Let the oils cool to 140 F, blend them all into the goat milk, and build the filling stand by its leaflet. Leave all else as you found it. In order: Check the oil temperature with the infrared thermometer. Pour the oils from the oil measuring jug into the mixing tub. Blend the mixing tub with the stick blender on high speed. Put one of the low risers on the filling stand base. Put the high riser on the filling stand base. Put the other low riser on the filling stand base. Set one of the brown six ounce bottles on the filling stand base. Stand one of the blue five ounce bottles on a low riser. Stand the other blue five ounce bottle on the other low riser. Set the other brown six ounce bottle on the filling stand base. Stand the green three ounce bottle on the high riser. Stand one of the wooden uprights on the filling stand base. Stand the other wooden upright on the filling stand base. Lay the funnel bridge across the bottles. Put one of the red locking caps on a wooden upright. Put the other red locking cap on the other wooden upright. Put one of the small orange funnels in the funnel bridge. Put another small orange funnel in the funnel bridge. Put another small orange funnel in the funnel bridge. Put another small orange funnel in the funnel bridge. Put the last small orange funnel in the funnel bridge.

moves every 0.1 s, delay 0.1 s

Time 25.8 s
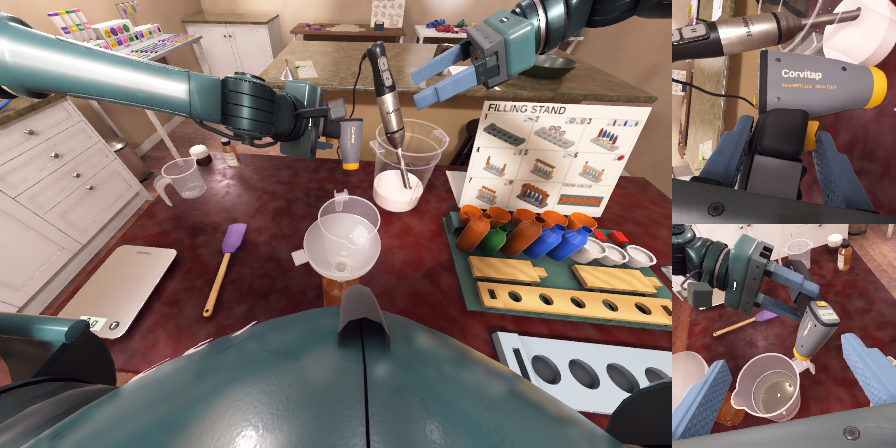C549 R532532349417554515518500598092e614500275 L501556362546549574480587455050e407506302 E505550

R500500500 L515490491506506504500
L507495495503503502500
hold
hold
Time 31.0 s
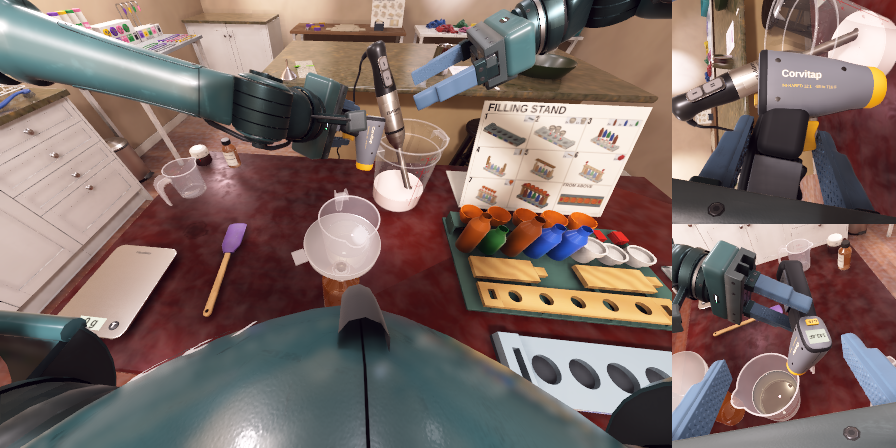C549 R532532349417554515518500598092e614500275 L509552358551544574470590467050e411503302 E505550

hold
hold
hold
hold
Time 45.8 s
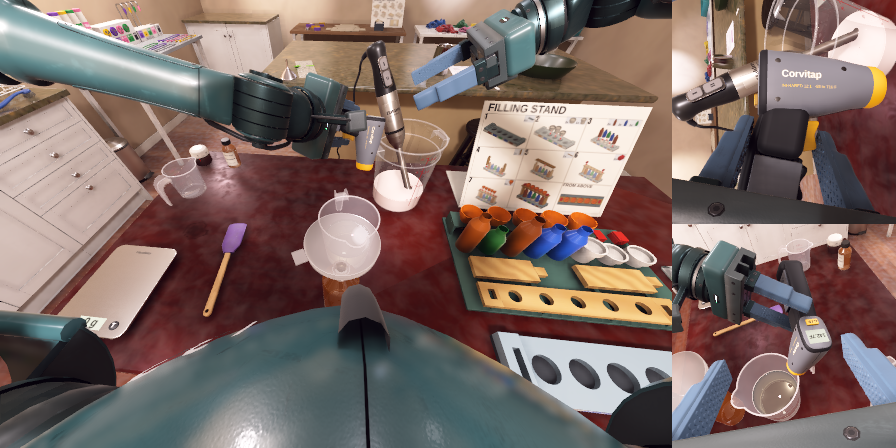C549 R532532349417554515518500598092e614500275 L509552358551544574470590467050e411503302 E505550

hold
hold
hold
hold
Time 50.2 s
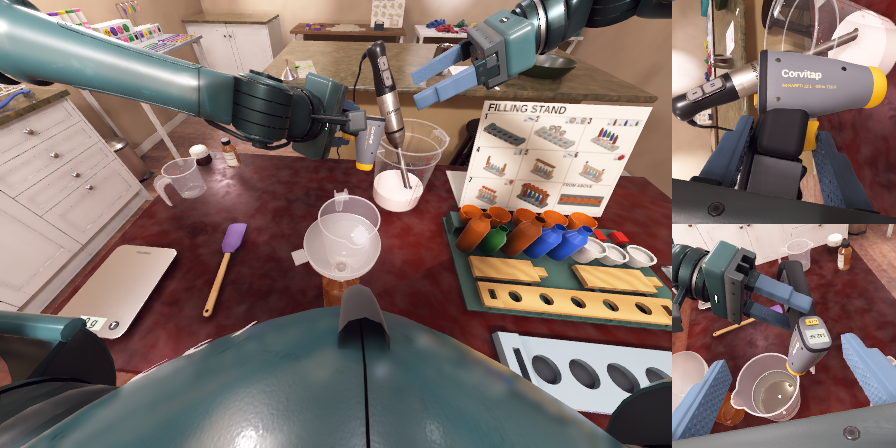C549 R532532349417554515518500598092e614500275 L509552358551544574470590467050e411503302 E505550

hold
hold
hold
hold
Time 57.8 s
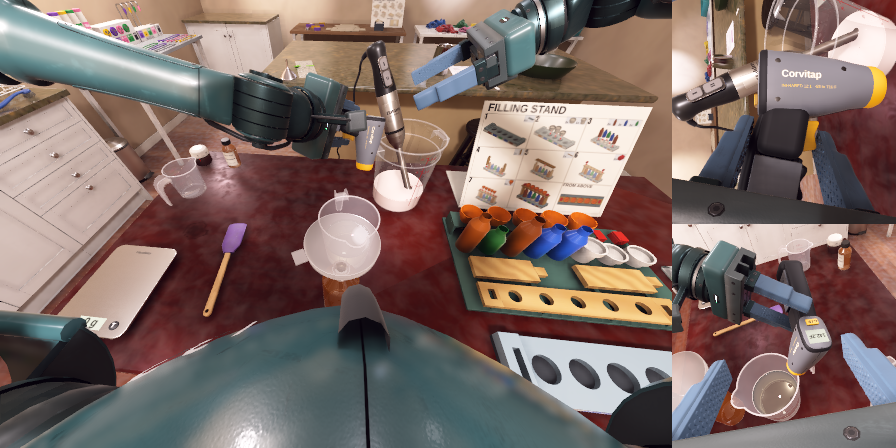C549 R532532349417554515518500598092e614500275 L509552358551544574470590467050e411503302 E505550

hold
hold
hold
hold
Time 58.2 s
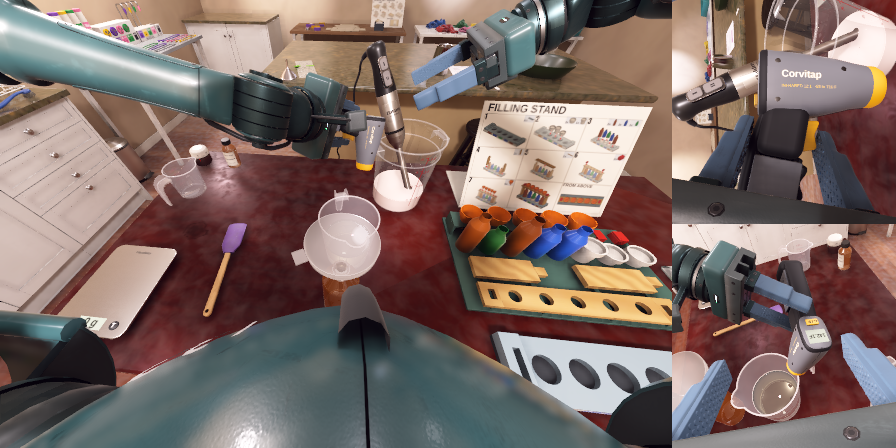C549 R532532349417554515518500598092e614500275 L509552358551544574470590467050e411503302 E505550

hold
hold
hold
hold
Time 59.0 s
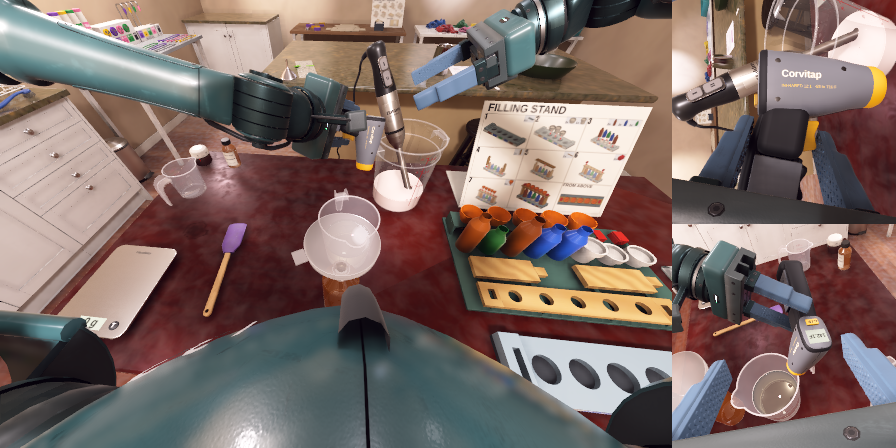C549 R532532349417554515518500598092e614500275 L509552358551544574470590467050e411503302 E505550

hold
hold
hold
hold
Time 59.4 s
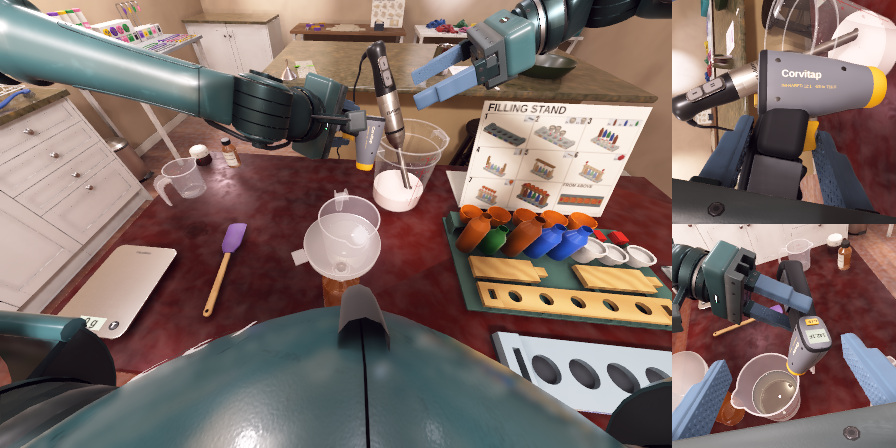C549 R532532349417554515518500598092e614500275 L509552358551544574470590467050e411503302 E505550

hold
hold
hold
hold
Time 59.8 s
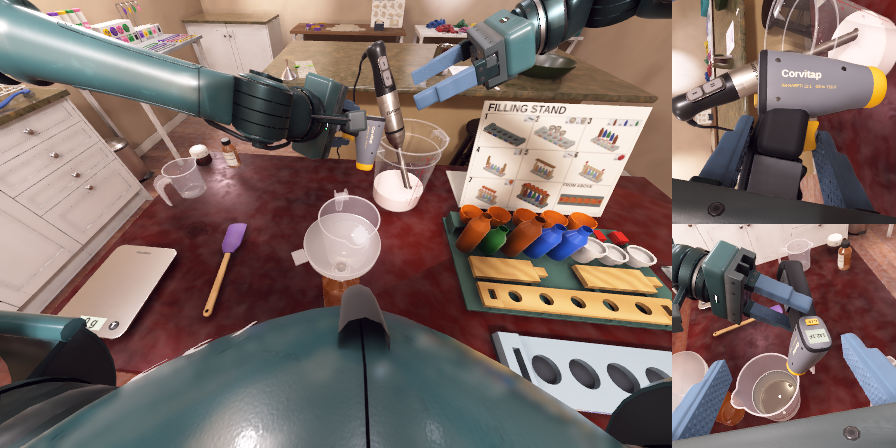C549 R532532349417554515518500598092e614500275 L509552358551544574470590467050e411503302 E505550

hold
hold
hold
hold
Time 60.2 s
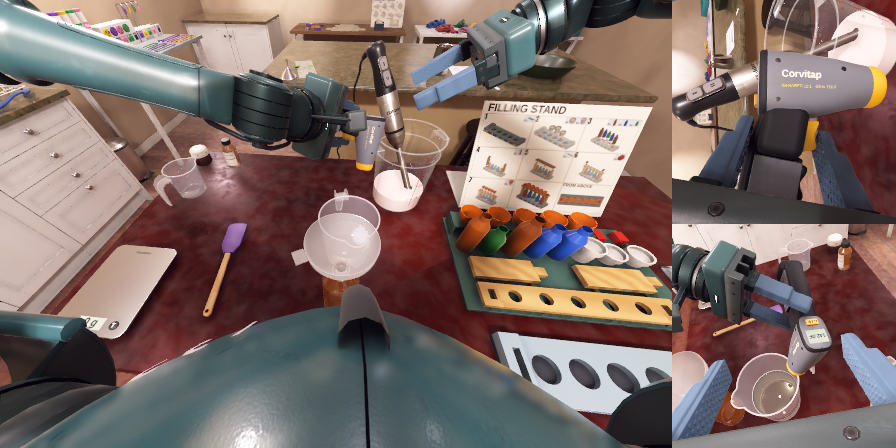C549 R532532349417554515518500598092e614500275 L509552358551544574470590467050e411503302 E505550

hold
hold
hold
hold
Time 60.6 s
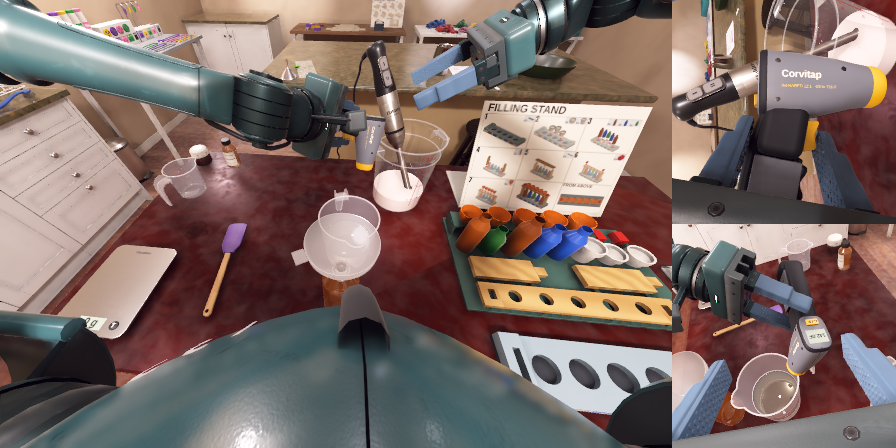C549 R532532349417554515518500598092e614500275 L509552358551544574470590467050e411503302 E505550

hold
hold
hold
hold
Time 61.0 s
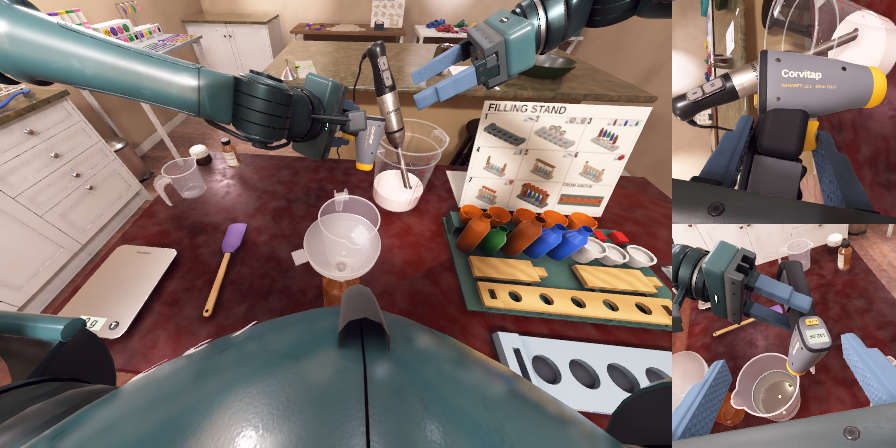C549 R532532349417554515518500598092e614500275 L509552358551544574470590467050e411503302 E505550

hold
hold
hold
hold
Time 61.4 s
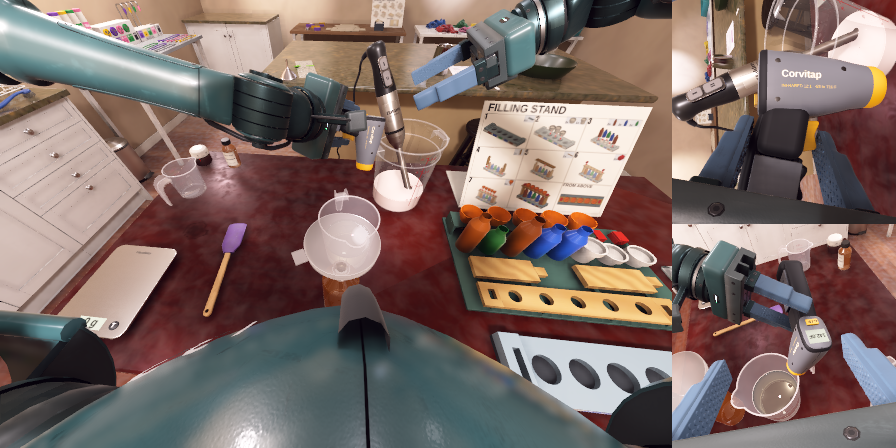C549 R532532349417554515518500598092e614500275 L509552358551544574470590467050e411503302 E505550

hold
hold
hold
hold
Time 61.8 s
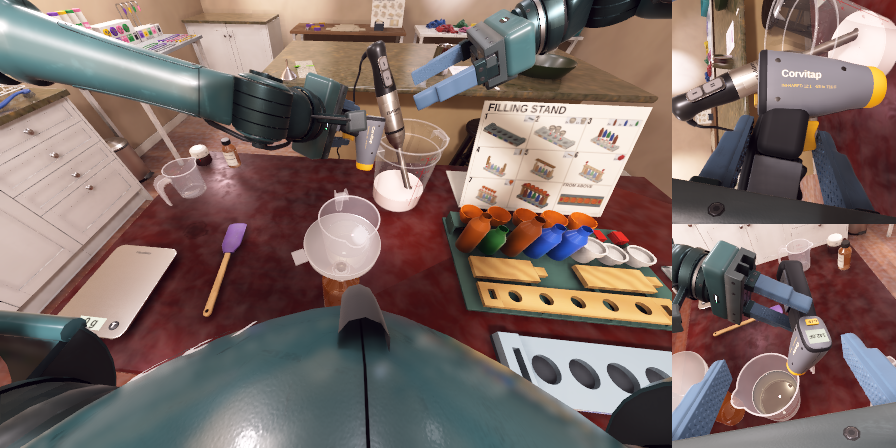C549 R532532349417554515518500598092e614500275 L509552358551544574470590467050e411503302 E505550

hold
hold
hold
hold
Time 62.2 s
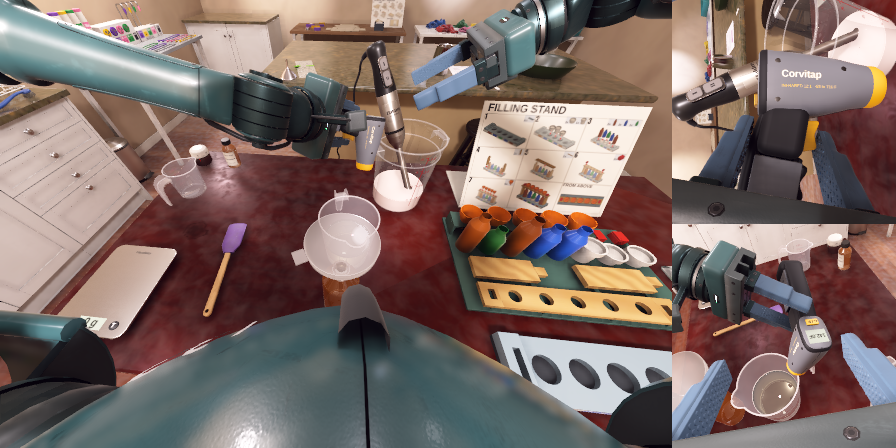C549 R532532349417554515518500598092e614500275 L509552358551544574470590467050e411503302 E505550

hold
hold
hold
hold
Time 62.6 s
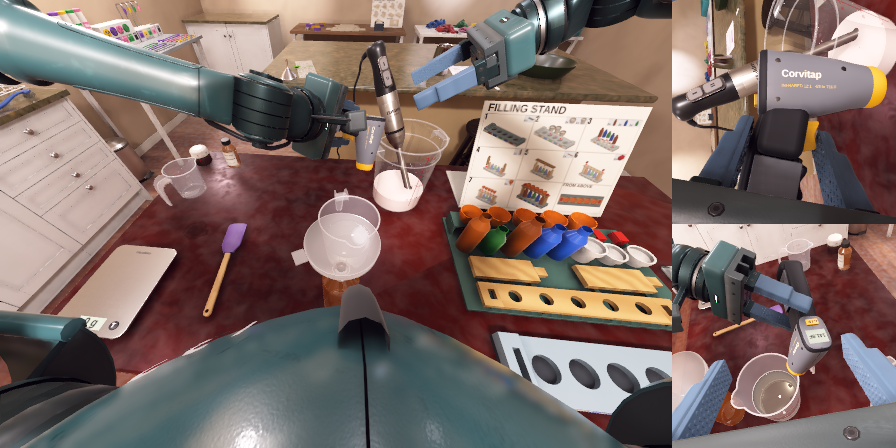C549 R532532349417554515518500598092e614500275 L509552358551544574470590467050e411503302 E505550

hold
hold
hold
hold
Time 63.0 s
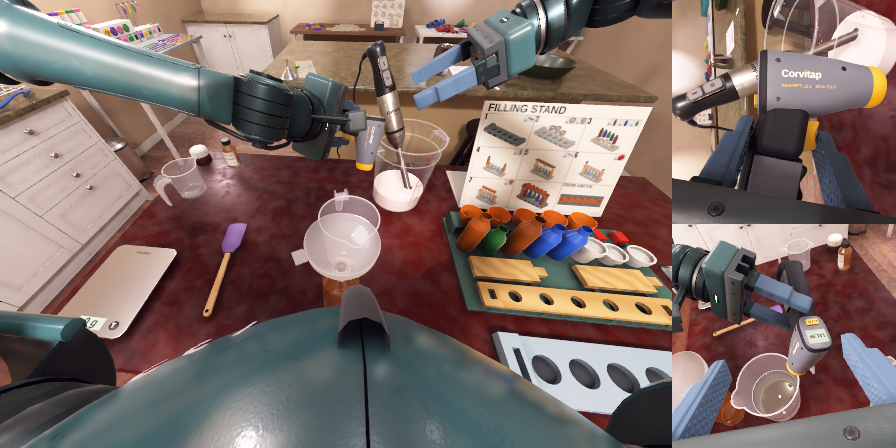C549 R532532349417554515518500598092e614500275 L509552358551544574470590467050e411503302 E505550

hold
hold
hold
hold
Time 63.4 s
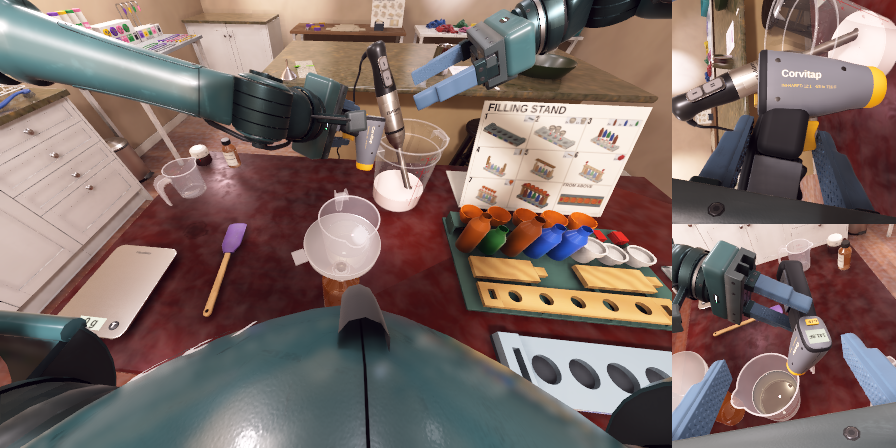C549 R532532349417554515518500598092e614500275 L509552358551544574470590467050e411503302 E505550

hold
hold
hold
hold
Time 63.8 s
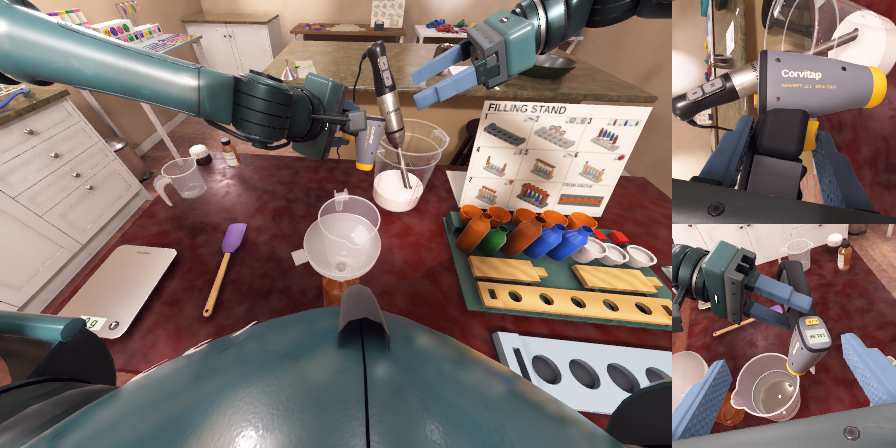C549 R532532349417554515518500598092e614500275 L509552358551544574470590467050e411503302 E505550

hold
hold
hold
hold
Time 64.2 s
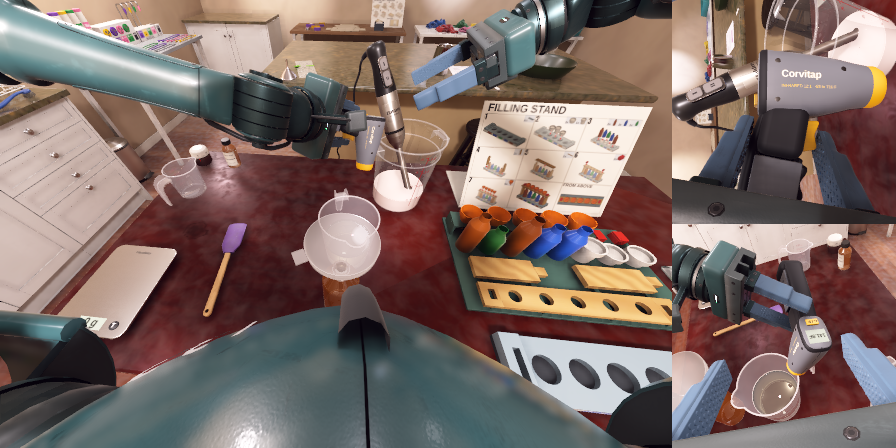C549 R532532349417554515518500598092e614500275 L509552358551544574470590467050e411503302 E505550

hold
hold
hold
hold
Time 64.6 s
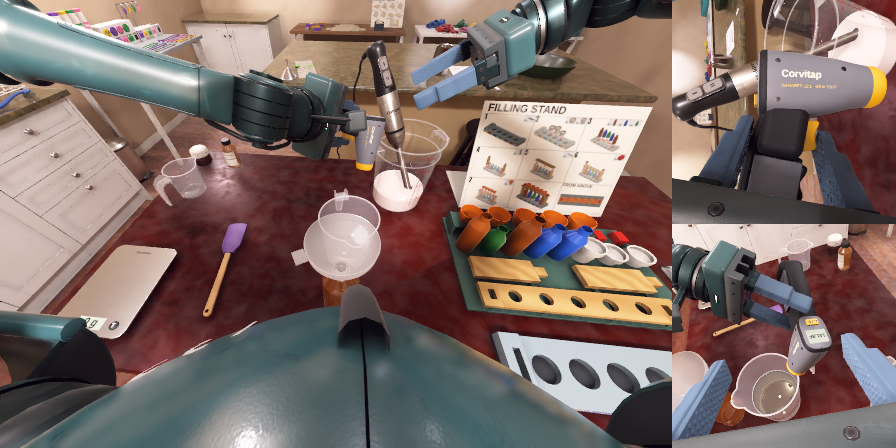C549 R532532349417554515518500598092e614500275 L509552358551544574470590467050e411503302 E505550

hold
hold
hold
hold
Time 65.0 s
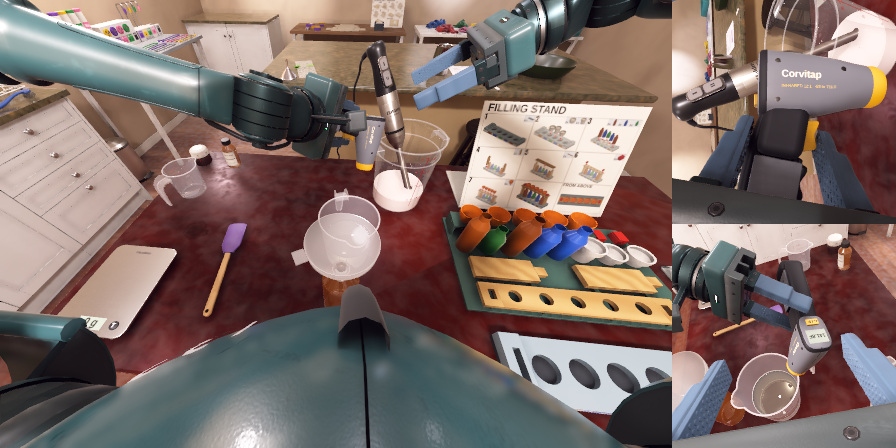C549 R532532349417554515518500598092e614500275 L509552358551544574470590467050e411503302 E505550

hold
hold
hold
hold
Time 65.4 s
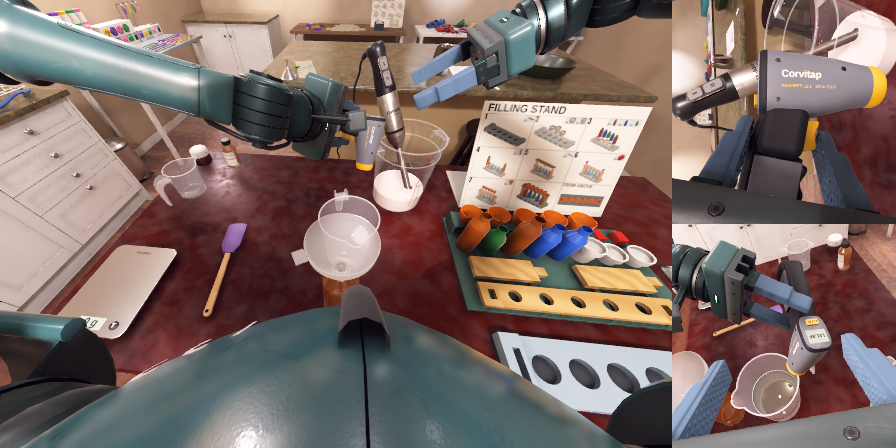C549 R532532349417554515518500598092e614500275 L509552358551544574470590467050e411503302 E505550

hold
hold
hold
hold
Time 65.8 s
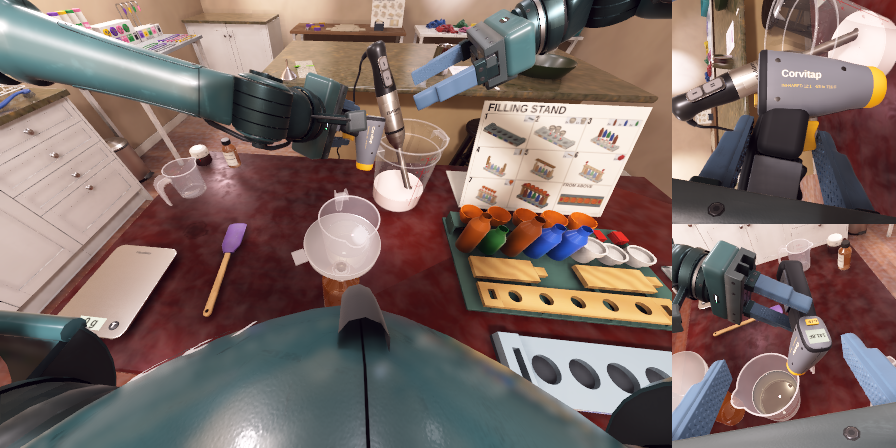C549 R532532349417554515518500598092e614500275 L509552358551544574470590467050e411503302 E505550

hold
hold
hold
hold
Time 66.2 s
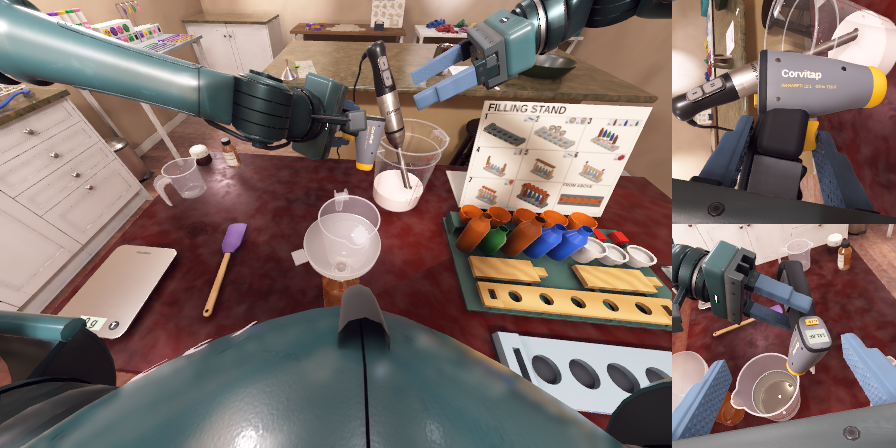C549 R532532349417554515518500598092e614500275 L509552358551544574470590467050e411503302 E505550

hold
hold
hold
hold
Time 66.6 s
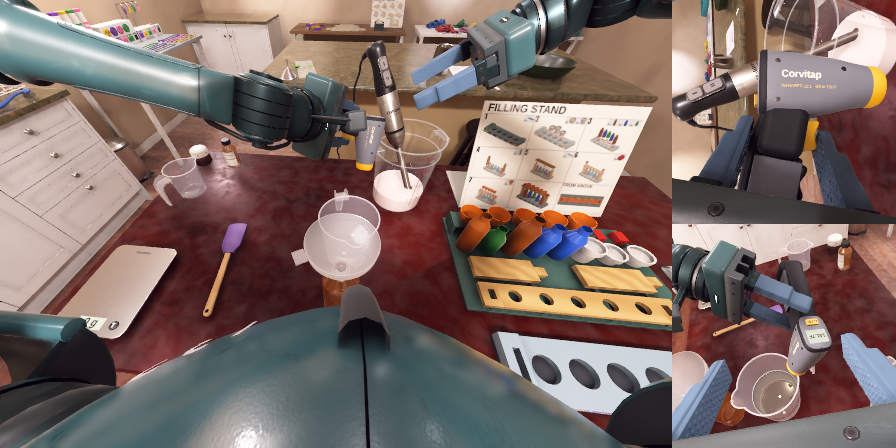C549 R532532349417554515518500598092e614500275 L509552358551544574470590467050e411503302 E505550

hold
hold
hold
hold
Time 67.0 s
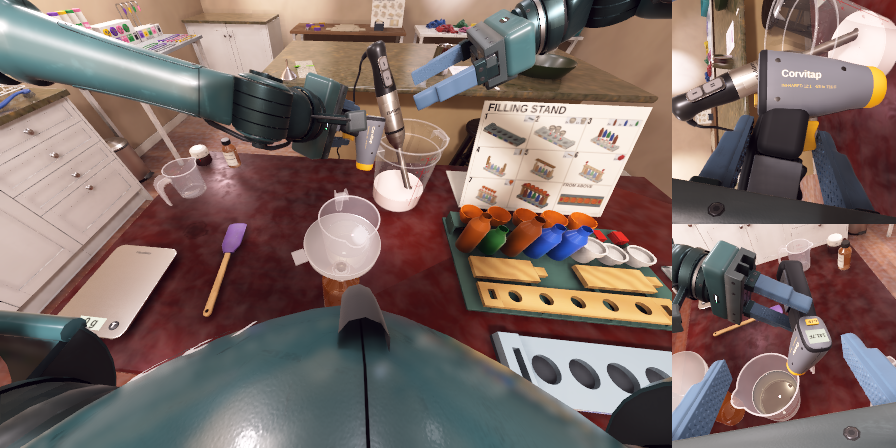C549 R532532349417554515518500598092e614500275 L509552358551544574470590467050e411503302 E505550

hold
hold
hold
hold
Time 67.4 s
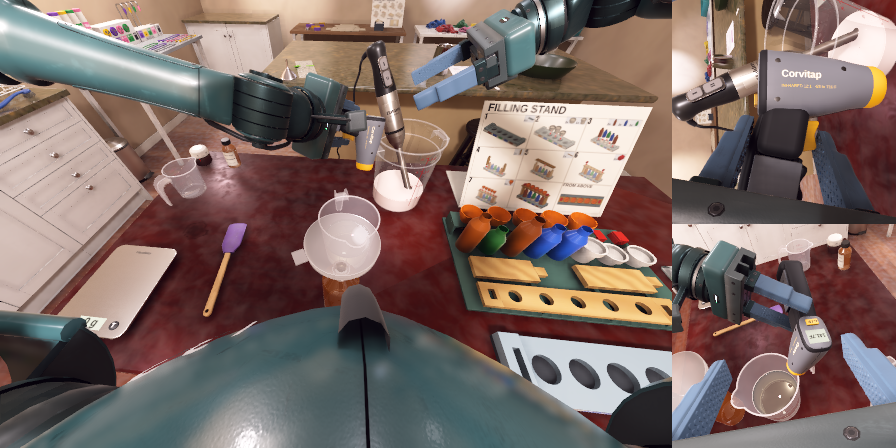C549 R532532349417554515518500598092e614500275 L509552358551544574470590467050e411503302 E505550

hold
hold
hold
hold
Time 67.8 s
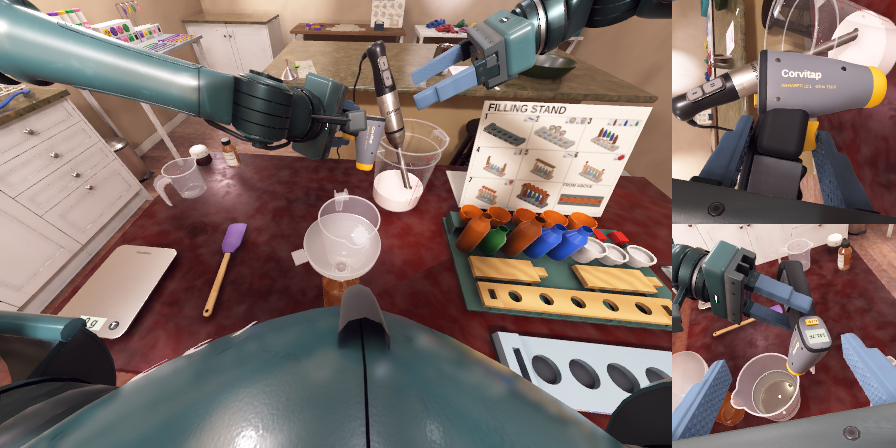C549 R532532349417554515518500598092e614500275 L509552358551544574470590467050e411503302 E505550

hold
hold
hold
hold
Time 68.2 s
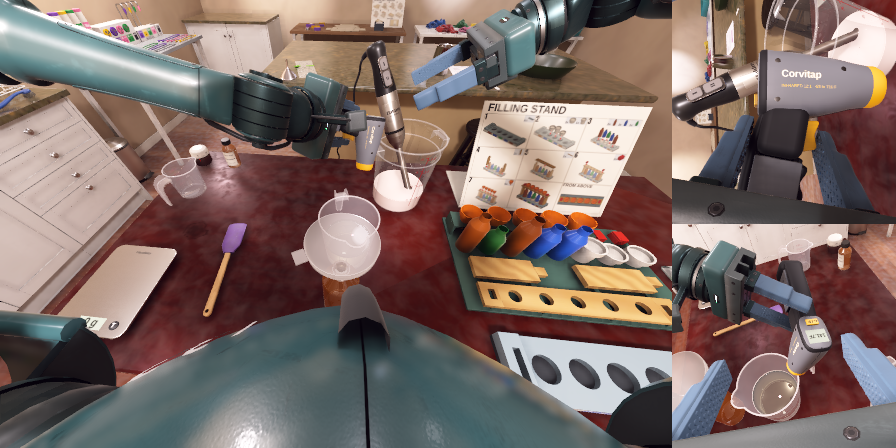C549 R532532349417554515518500598092e614500275 L509552358551544574470590467050e411503302 E505550

hold
hold
hold
hold
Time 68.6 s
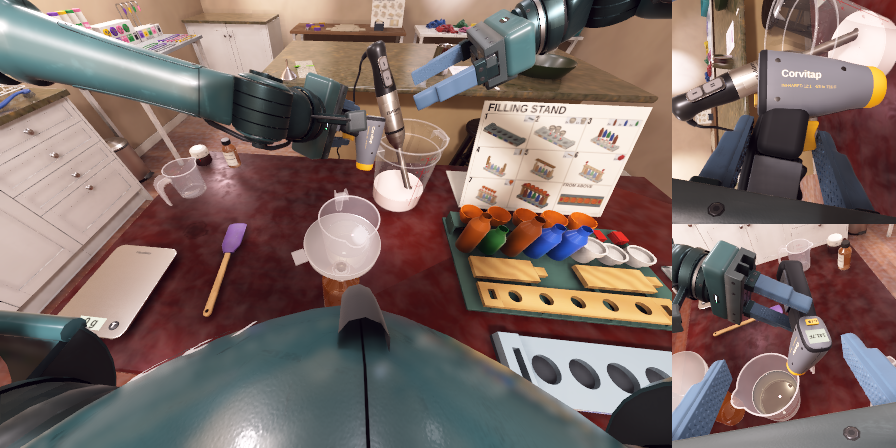C549 R532532349417554515518500598092e614500275 L509552358551544574470590467050e411503302 E505550

hold
hold
hold
hold
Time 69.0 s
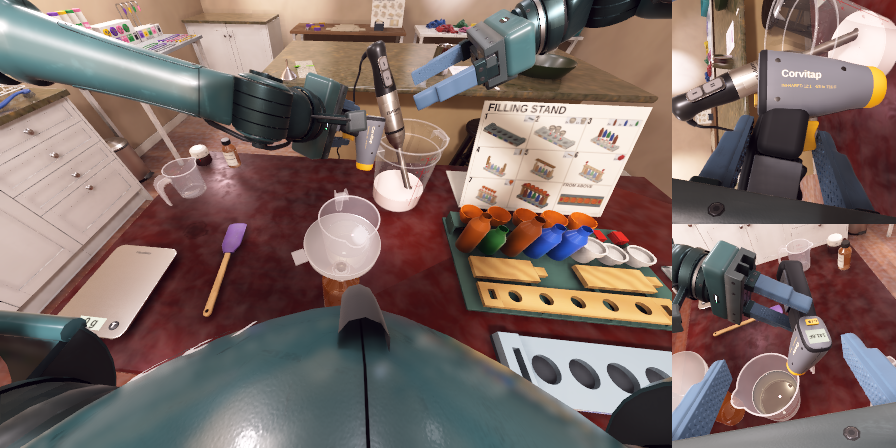C549 R532532349417554515518500598092e614500275 L509552358551544574470590467050e411503302 E505550

hold
hold
hold
hold
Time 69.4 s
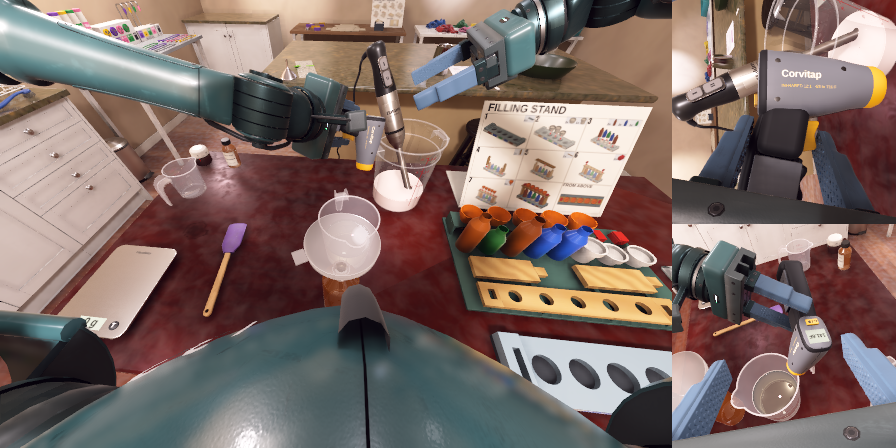C549 R532532349417554515518500598092e614500275 L509552358551544574470590467050e411503302 E505550

hold
hold
hold
hold
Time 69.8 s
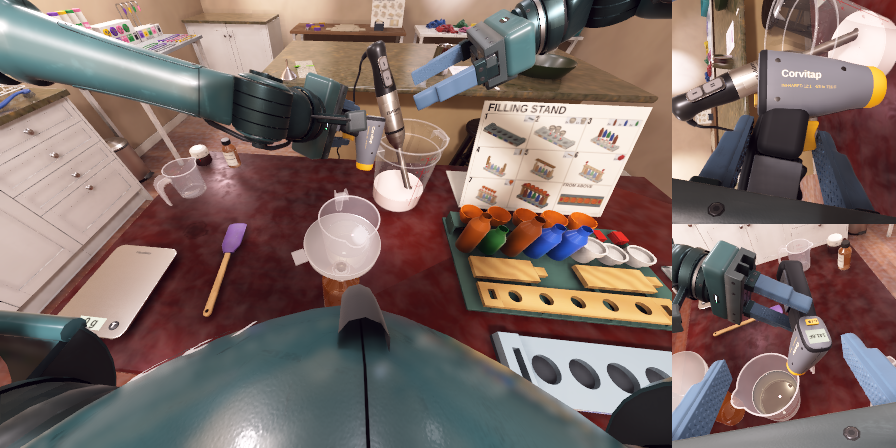C549 R532532349417554515518500598092e614500275 L509552358551544574470590467050e411503302 E505550

hold
hold
hold
hold
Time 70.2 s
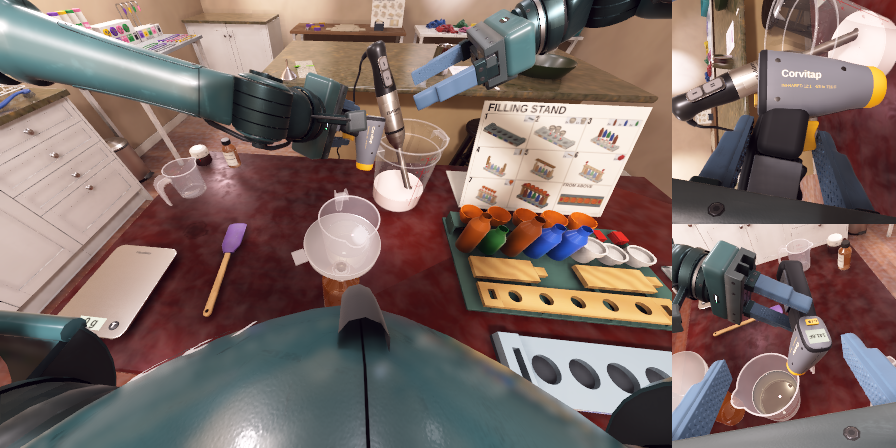C549 R532532349417554515518500598092e614500275 L509552358551544574470590467050e411503302 E505550

hold
hold
hold
hold
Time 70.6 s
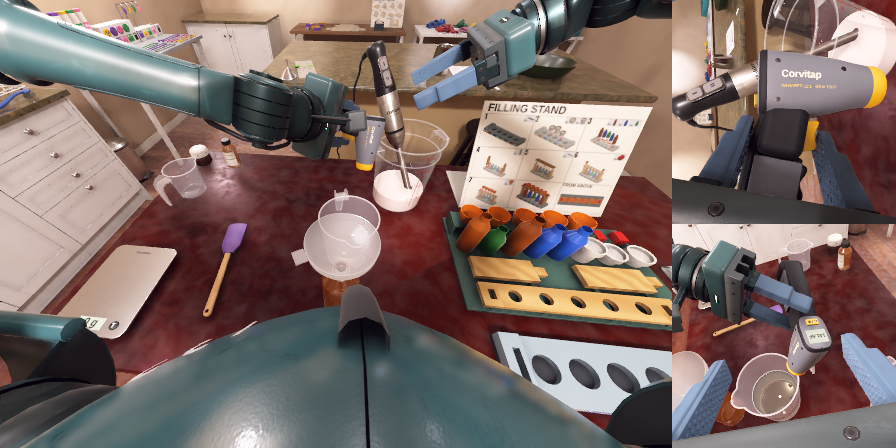C549 R532532349417554515518500598092e614500275 L509552358551544574470590467050e411503302 E505550

hold
hold
hold
hold
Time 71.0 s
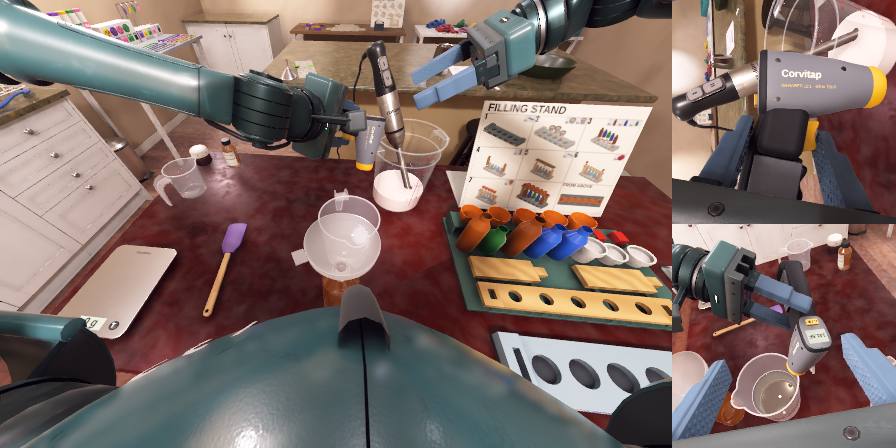C549 R532532349417554515518500598092e614500275 L509552358551544574470590467050e411503302 E505550

hold
hold
hold
hold
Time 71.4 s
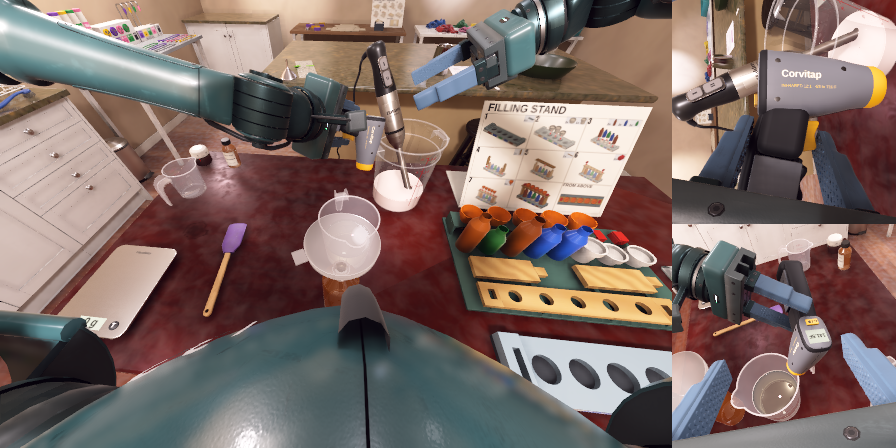C549 R532532349417554515518500598092e614500275 L509552358551544574470590467050e411503302 E505550

hold
hold
hold
hold
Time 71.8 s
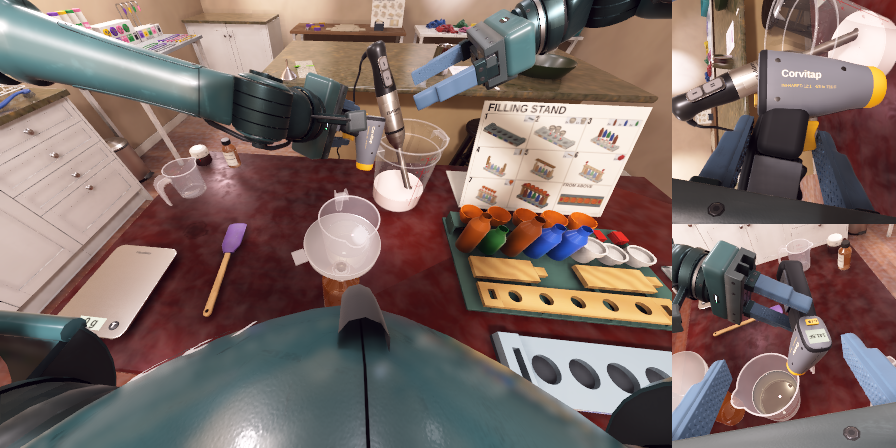C549 R532532349417554515518500598092e614500275 L509552358551544574470590467050e411503302 E505550

hold
hold
hold
hold
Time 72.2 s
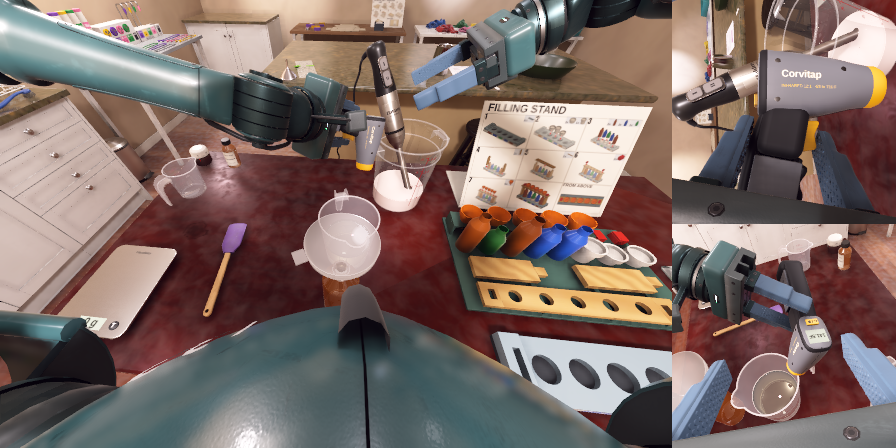C549 R532532349417554515518500598092e614500275 L509552358551544574470590467050e411503302 E505550

hold
hold
hold
hold
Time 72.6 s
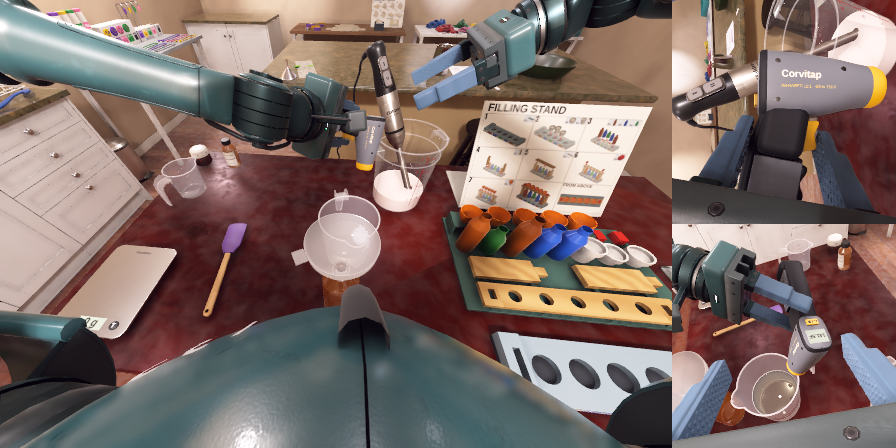C549 R532532349417554515518500598092e614500275 L509552358551544574470590467050e411503302 E505550

hold
hold
hold
hold
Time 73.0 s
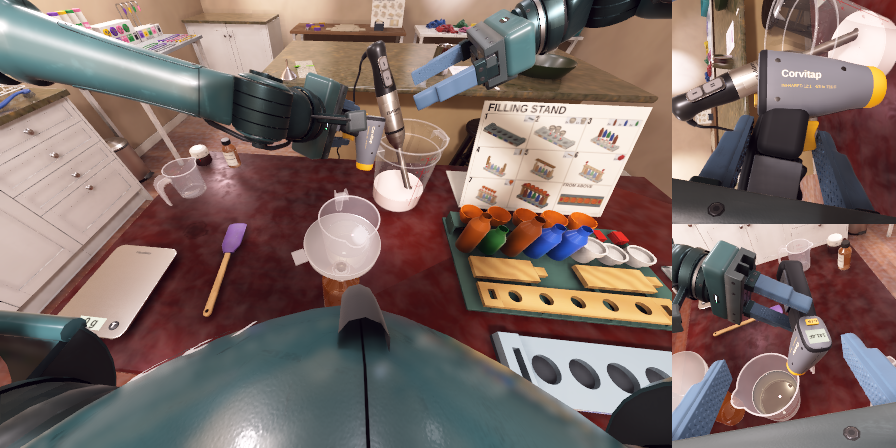C549 R532532349417554515518500598092e614500275 L509552358551544574470590467050e411503302 E505550

hold
hold
hold
hold
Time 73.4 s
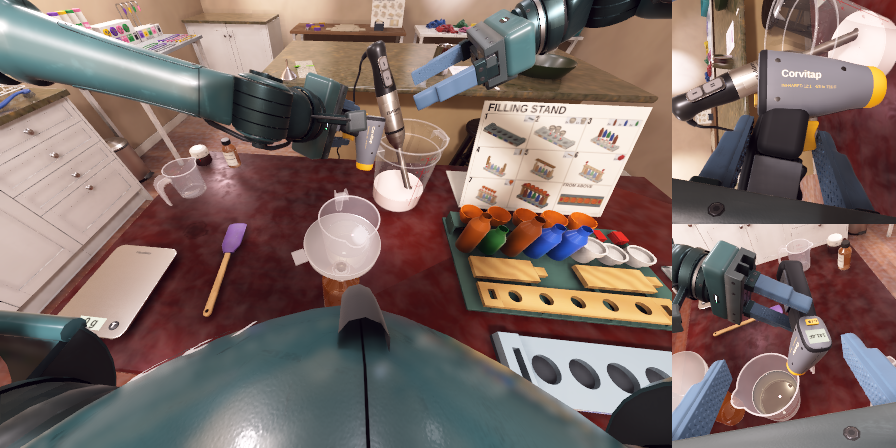C549 R532532349417554515518500598092e614500275 L509552358551544574470590467050e411503302 E505550

hold
hold
hold
hold
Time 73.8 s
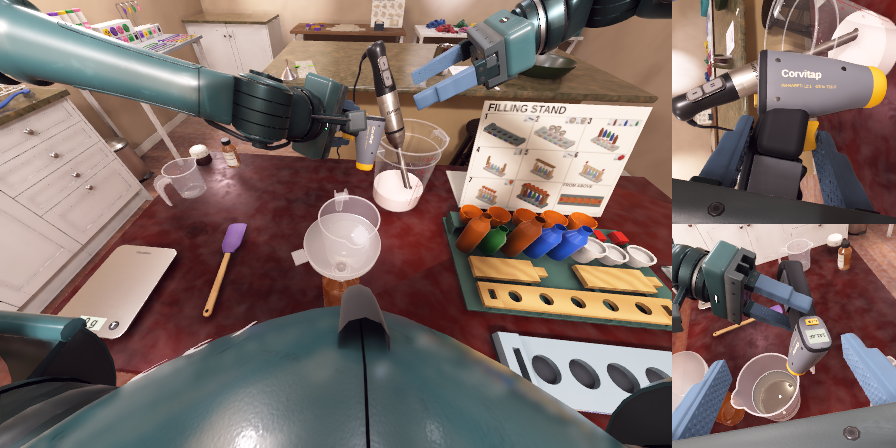C549 R532532349417554515518500598092e614500275 L509552358551544574470590467050e411503302 E505550

hold
hold
hold
hold
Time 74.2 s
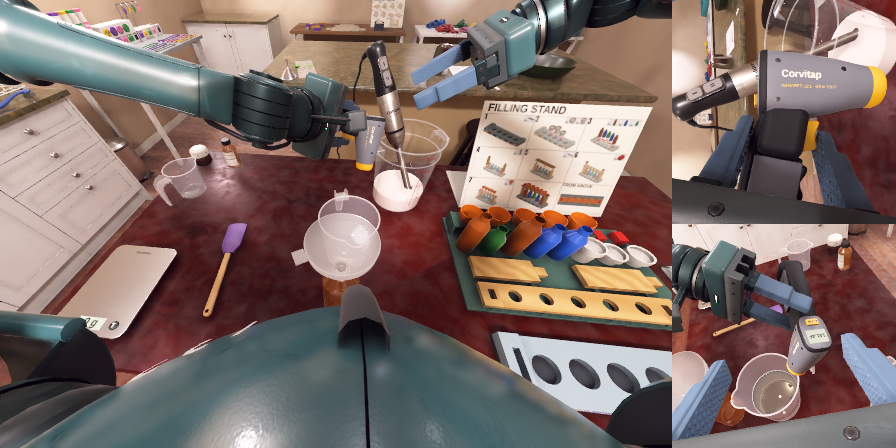C549 R532532349417554515518500598092e614500275 L509552358551544574470590467050e411503302 E505550

hold
hold
hold
hold
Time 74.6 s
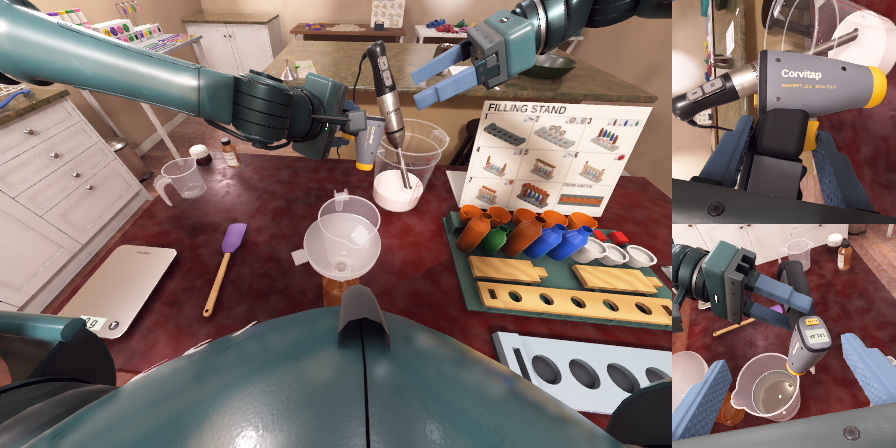C549 R532532349417554515518500598092e614500275 L509552358551544574470590467050e411503302 E505550

hold
hold
hold
hold
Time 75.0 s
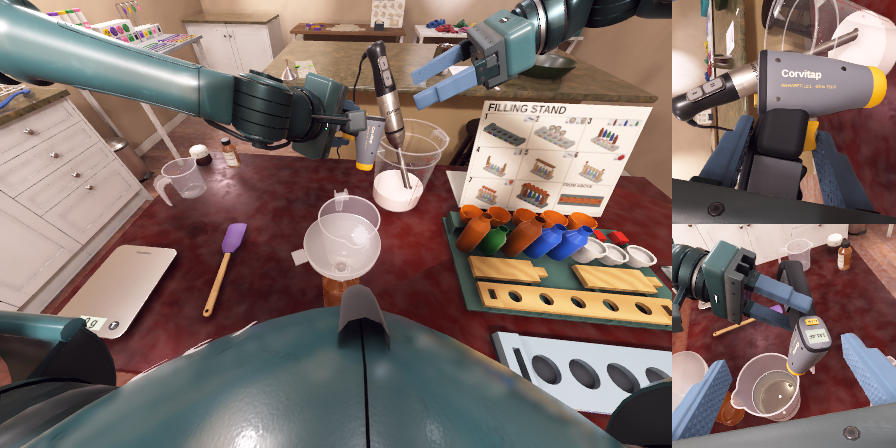C549 R532532349417554515518500598092e614500275 L509552358551544574470590467050e411503302 E505550

hold
hold
hold
hold
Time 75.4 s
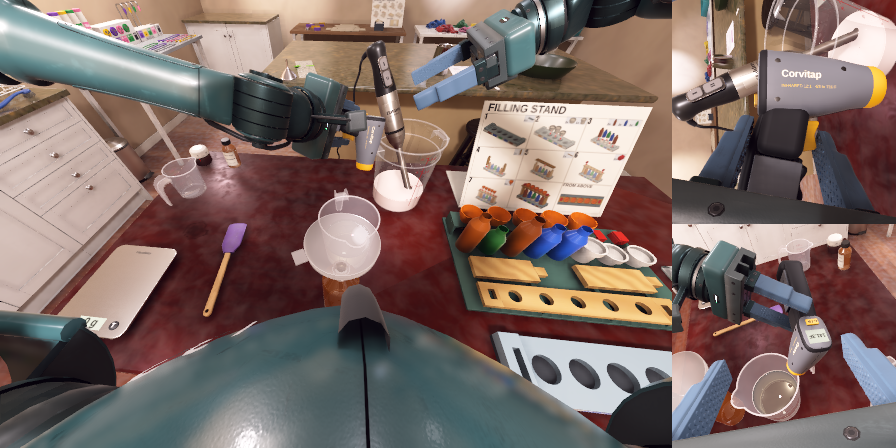C549 R532532349417554515518500598092e614500275 L509552358551544574470590467050e411503302 E505550

hold
hold
hold
hold
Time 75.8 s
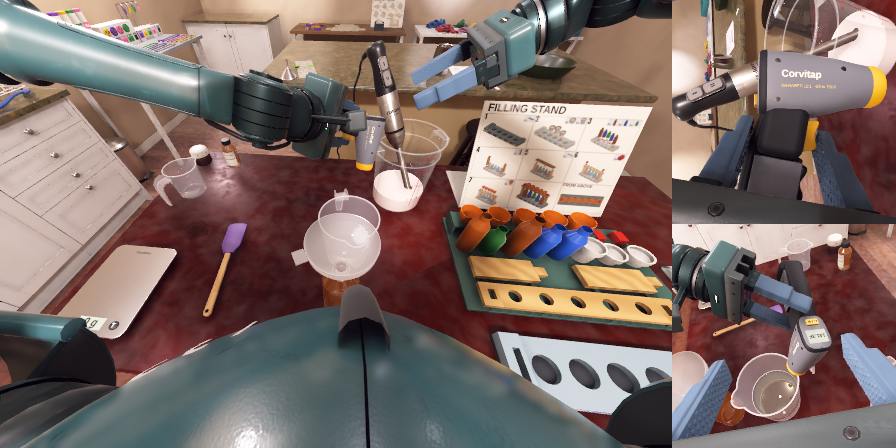C549 R532532349417554515518500598092e614500275 L509552358551544574470590467050e411503302 E505550

hold
hold
hold
hold
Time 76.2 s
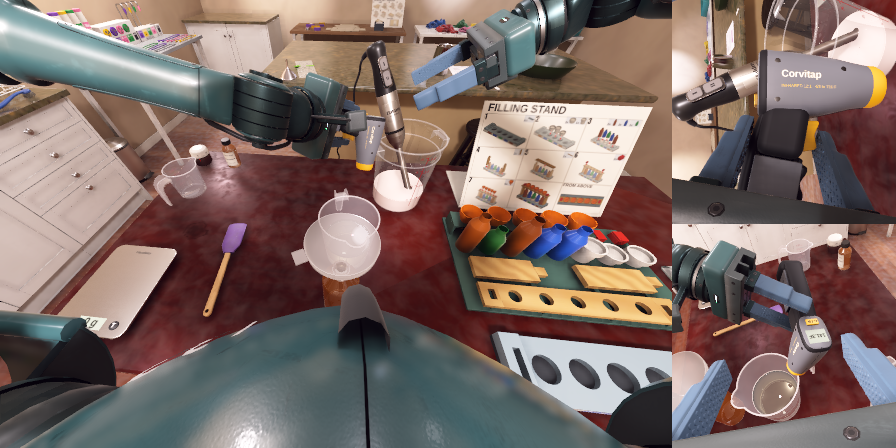C549 R532532349417554515518500598092e614500275 L509552358551544574470590467050e411503302 E505550

hold
hold
hold
hold
